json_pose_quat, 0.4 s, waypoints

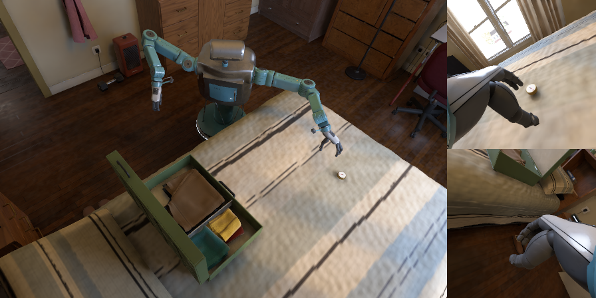R 472 -375 103, -6 0 -100, 100 0 -6, 36, tips 15 21 124, 21 72 125, 4 72 125. L 608 714 129, 27 8 -96, -34 -92 -18, 78, tips 15 0 124, 21 -93 125, 4 -94 125. Base. Camera 1729 187 1409, -61 -5 -79, -18 98 7
{"right": {"position": [0.472, -0.375, 0.103], "rotation": [0.022, -0.706, -0.708, 0.024], "gripper": 0.036, "thumb": [0.015, 0.021, 0.124], "index": [0.021, 0.072, 0.125], "middle": [0.004, 0.072, 0.125]}, "left": {"position": [0.608, 0.714, 0.129], "rotation": [0.067, -0.972, 0.186, -0.126], "gripper": 0.078, "thumb": [0.015, 0.000, 0.124], "index": [0.021, -0.093, 0.125], "middle": [0.004, -0.094, 0.125]}, "base": [0.000, 0.000, 0.000]}

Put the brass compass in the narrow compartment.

{"right": {"gripper": 0.037, "thumb": [0.015, 0.020, 0.125], "middle": [0.005, 0.072, 0.125]}, "left": {"position": [0.604, 0.755, 0.101], "rotation": [0.083, -0.973, 0.134, -0.167], "thumb": [0.015, -0.001, 0.124], "index": [0.021, -0.094, 0.125]}, "base": [0.001, 0.001, 0.000]}
